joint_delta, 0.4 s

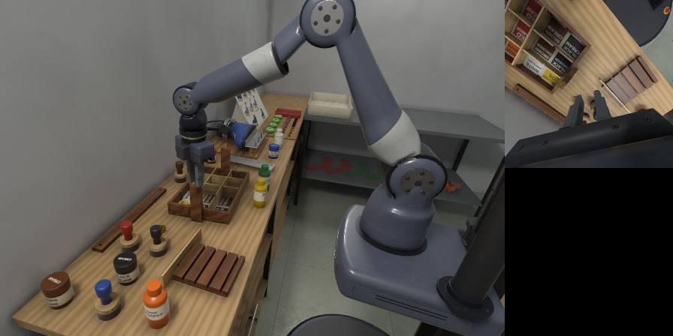R joints -7 43 74 0 63 121, 570 61 182, 0 -1 -100, -91 41 0, 22. Torso joints 544. Base. Camera 209 639 564, 29 -84 -45, -94 -35 5

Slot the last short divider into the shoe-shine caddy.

R408501506497494424500
